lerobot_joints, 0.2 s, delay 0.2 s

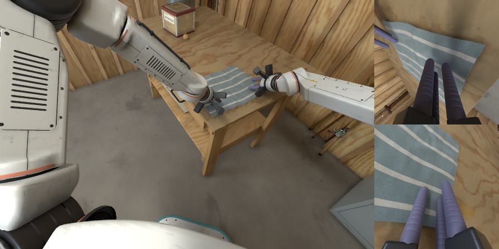R joints 99 38 63 81 79 25 -77, 846 -138 825, 65 41 -64, 55 34 76, 32. L joints 132 15 29 111 36 19 11, 677 30 829, 58 -34 -74, -65 37 -67, 19. Torso joints 619. Camera 128 18 1368, 57 15 -80, 26 -97 0
{"right_j1.pos": 99.0, "right_j2.pos": 37.9, "right_j3.pos": 63.2, "right_j4.pos": 80.9, "right_j5.pos": 78.9, "right_j6.pos": 24.6, "right_j7.pos": -76.7, "right_grip.pos": 27, "left_j1.pos": 131.7, "left_j2.pos": 14.7, "left_j3.pos": 29.5, "left_j4.pos": 111.2, "left_j5.pos": 36.3, "left_j6.pos": 19.5, "left_j7.pos": 11.0, "left_grip.pos": 16, "t1.pos": 618.6}

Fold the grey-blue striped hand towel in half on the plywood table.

{"right_j1.pos": 98.4, "right_j2.pos": 37.7, "right_j3.pos": 63.1, "right_j4.pos": 80.5, "right_j5.pos": 78.8, "right_j6.pos": 24.2, "right_j7.pos": -76.6, "right_grip.pos": 27, "left_j1.pos": 130.6, "left_j2.pos": 15.0, "left_j3.pos": 29.8, "left_j4.pos": 110.9, "left_j5.pos": 35.3, "left_j6.pos": 20.2, "left_j7.pos": 11.0, "left_grip.pos": 16, "t1.pos": 618.6}
